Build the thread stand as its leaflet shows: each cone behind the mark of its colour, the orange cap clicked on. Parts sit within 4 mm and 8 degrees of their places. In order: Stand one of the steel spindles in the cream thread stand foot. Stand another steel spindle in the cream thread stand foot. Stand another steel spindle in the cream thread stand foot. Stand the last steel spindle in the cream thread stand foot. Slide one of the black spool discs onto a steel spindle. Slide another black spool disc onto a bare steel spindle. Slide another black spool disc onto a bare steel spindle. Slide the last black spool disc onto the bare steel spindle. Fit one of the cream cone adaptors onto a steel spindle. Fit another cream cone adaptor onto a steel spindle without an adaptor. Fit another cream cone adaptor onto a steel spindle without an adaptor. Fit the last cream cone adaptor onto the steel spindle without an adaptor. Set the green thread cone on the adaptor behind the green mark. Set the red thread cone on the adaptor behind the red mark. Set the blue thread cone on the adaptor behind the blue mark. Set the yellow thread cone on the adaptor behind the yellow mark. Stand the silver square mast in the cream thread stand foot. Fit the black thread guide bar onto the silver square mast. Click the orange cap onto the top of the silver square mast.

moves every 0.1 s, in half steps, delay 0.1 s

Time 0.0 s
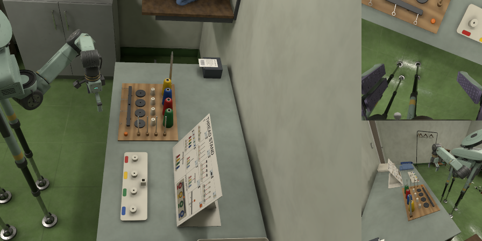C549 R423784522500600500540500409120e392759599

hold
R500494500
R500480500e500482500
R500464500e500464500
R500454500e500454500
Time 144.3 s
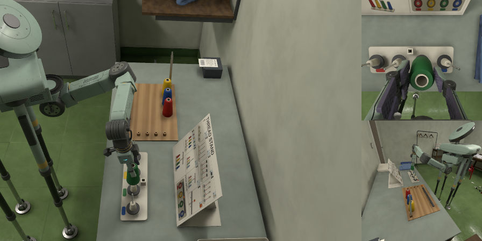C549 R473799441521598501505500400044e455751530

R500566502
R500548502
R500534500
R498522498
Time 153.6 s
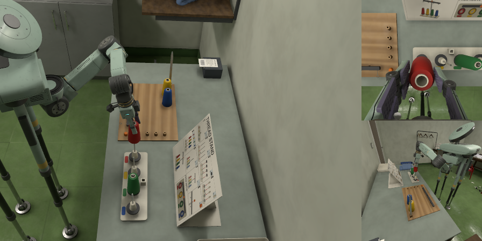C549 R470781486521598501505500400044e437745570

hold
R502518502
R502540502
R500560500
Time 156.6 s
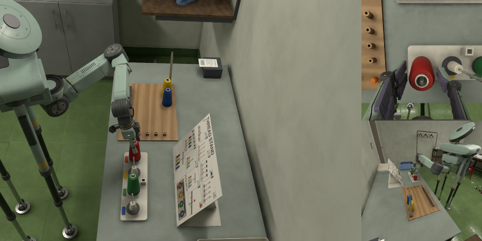C549 R470814486521598501505500400056e441759574

R500460502
R503440508
R508430521
R519444548
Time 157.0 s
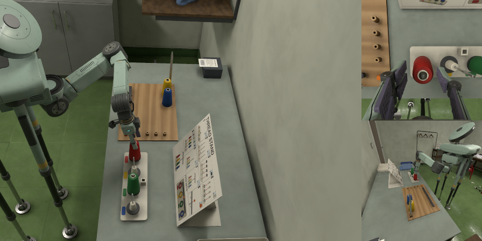C549 R471803488521598501505500400056e439755575

R526472576
R535492597
R537502603
R539508604
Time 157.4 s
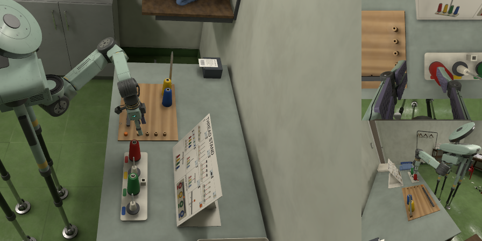C549 R478800506521598501505499400056e430759587

R539510604
R540512606
R540512606
R540510606
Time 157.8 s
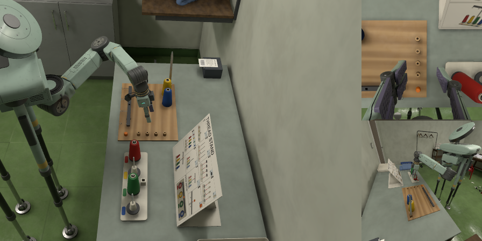C549 R486802528521598500505499400056e420766596

R540510606
R537510603
R537510603
R540510606
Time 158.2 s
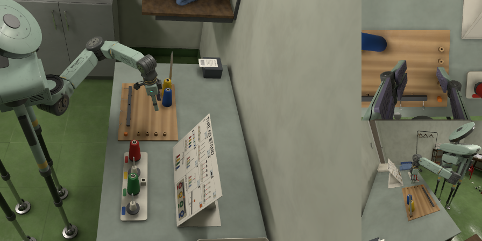C549 R494804550520598500505499400056e413771602

R539510602
R540510604
R537510601
R534510591
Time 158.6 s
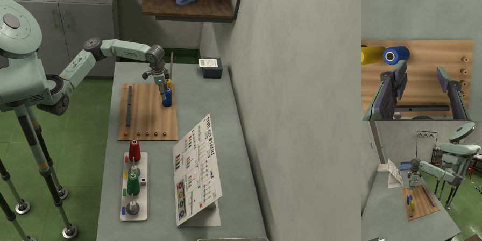C549 R502806571520598500505499400056e410774604

R528508573
R520504550
R514502533
R508502515
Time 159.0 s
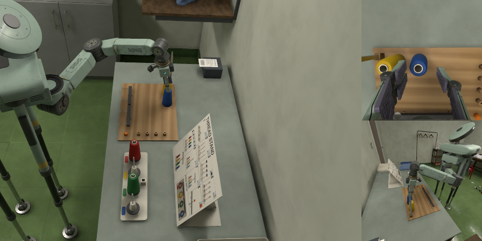C549 R506807584520598501505500400056e410775604

hold
hold
hold
hold
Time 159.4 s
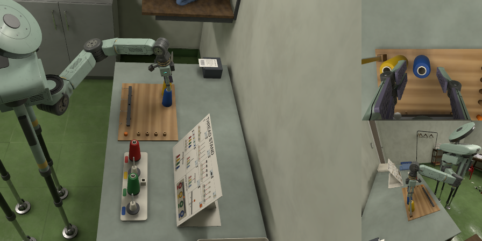C549 R507808584521598501505500400056e410775604

hold
R500512500
R500526500
R500542500
R502550500
R502546500
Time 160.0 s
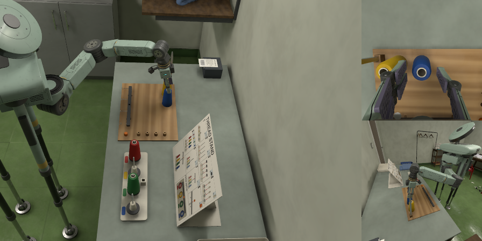C549 R507814584521598501505500400056e409778605

R500536500
R498524500
R500516500
hold
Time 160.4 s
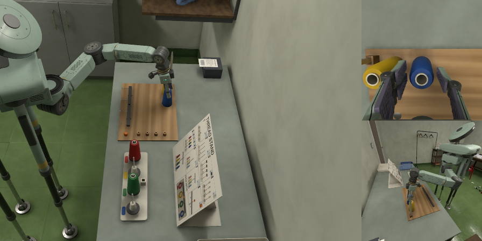C549 R507821584521598501505500400056e409781605

R500502500
R500500500500500500479
hold
hold
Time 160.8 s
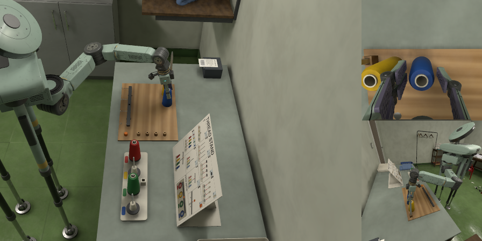C549 R507821584521598501505500400052e409781605

hold
hold
hold
hold
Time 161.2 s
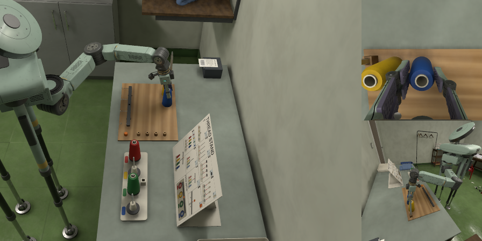C549 R507821584521598501505500400044e409781605

hold
R498480500
R498458498
R496434482
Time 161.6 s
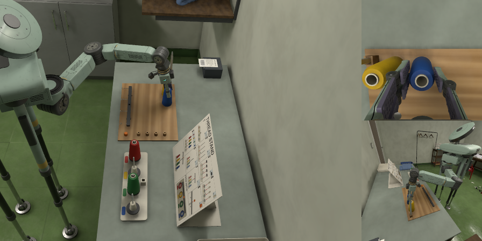C549 R507817584521598501505500400044e409779605

R494426462e515464488
R488432431e515470488
R482450407
R479462396
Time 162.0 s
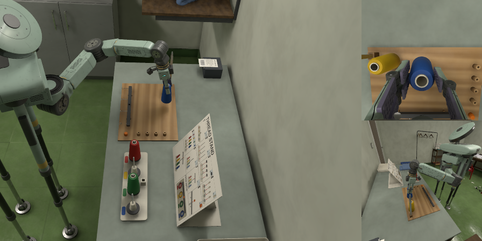C549 R504804571521598501505500400044e412773603

R478462394
R480464393
R480462392
R478462392
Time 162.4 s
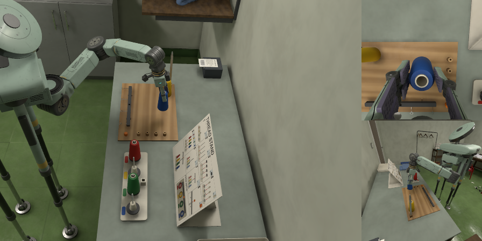C549 R500797549521598502505500400044e418766598

R478462390
R480462393
R480464393
R478464392
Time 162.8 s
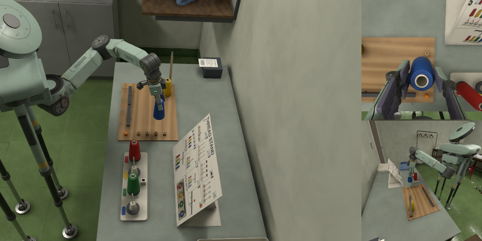C549 R495789526521598501505500400044e426758589

R478464394
R478468392
R478474392
R480482388
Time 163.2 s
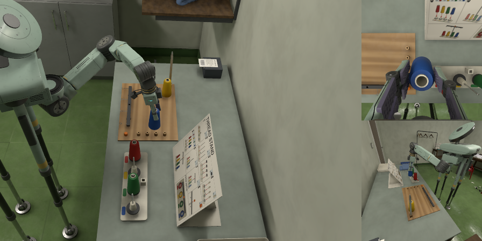C549 R491782503521598502505500400044e435750576

R480490390
R478496388
R478498386
R478500388e543500415
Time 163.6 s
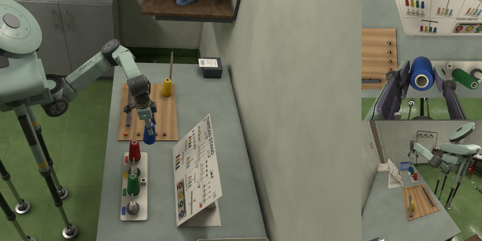C549 R486781480521598502505501400044e443745560

R478500386e548516408
R478502386e540510403
R478500390
R478500388
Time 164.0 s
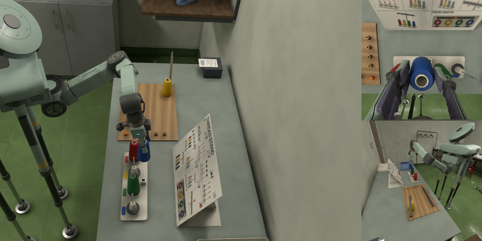C549 R482781456520598502506501400044e451746540

R478500386
R478500386
R478498392
R481498401
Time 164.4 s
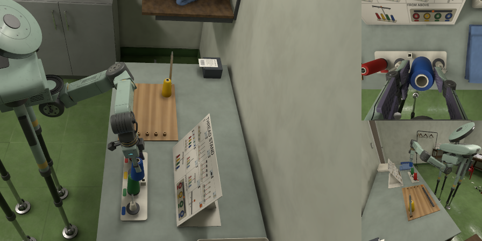C549 R477781432520598502505501400044e452744518

R485500419
R490500441
R492500463
R498500484
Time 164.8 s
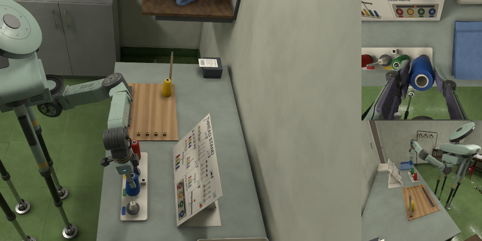C549 R474781419521598502505501400044e450745505

hold
hold
hold
R500518500
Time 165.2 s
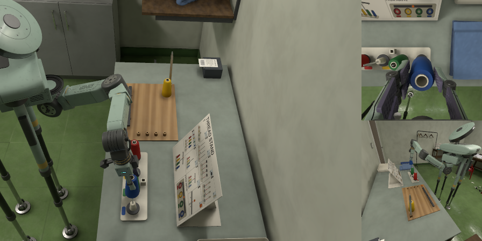C549 R474781418521598501505500400044e450745504

R500540500
R500560502
R500570500
R500576500
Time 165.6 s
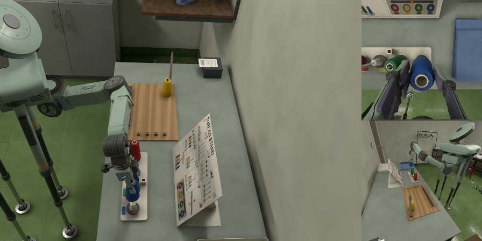C549 R474793418521598501505500400044e453749506

R500578500
R500574502
R500566500
R498548500
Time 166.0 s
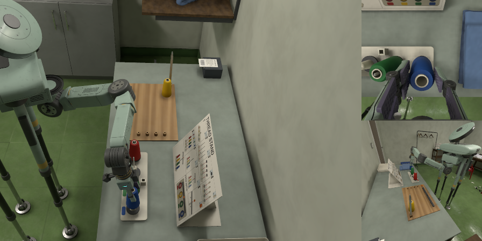C549 R474808419521598501505500400044e456756508

R498532500
R500524500
R500518500
R500510500
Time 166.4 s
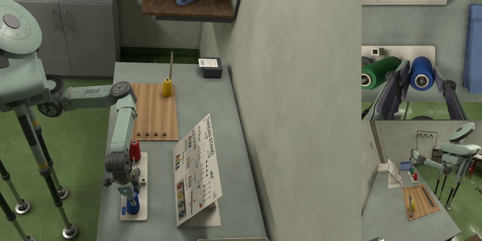C549 R474814418521598501505500400044e457759508

hold
R500500500
hold
R500502500500500500512
hold
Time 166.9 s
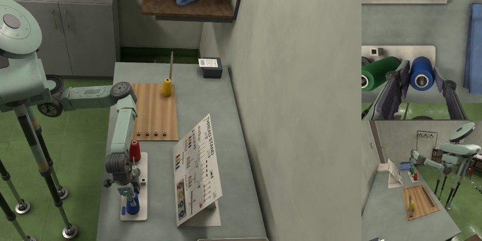C549 R474814419521598501505500400044e457759508

R500500500
hold
hold
hold
